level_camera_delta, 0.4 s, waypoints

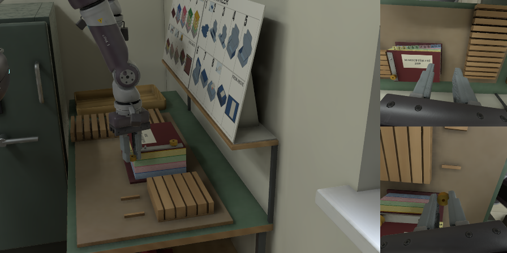R -163 514 1090, 0 100 0, -87 0 -49, 21. L -233 335 1344, 0 100 0, -10 0 100, 36. Base. Camera 1391, -1 37 93, 100 2 0

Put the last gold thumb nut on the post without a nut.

R530450559499483501480 L500500501 B500500500
